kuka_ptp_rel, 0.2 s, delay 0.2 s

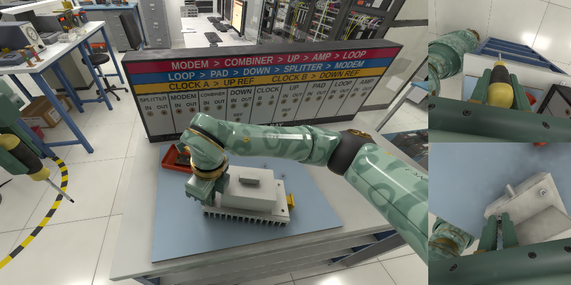R joints 79 18 -78 113 -151 129 172, 383 -25 78, -1 0 -100, 80 -60 0, 10. L joints 159 57 -135 119 152 -102 173, 394 291 264, 0 0 -100, 100 4 0, 29. Torso joints 303. Base. Head -7 44. Camera 161 -10 492, 71 -9 -70, -12 -99 0

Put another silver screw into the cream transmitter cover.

R: PTP_REL {A1 -0.42, A2 0.22, A3 -0.20, A4 -0.05, A5 -0.24, A6 -0.43, A7 -0.02}
R: GRIP(0.5)
L: GRIP(0.0)
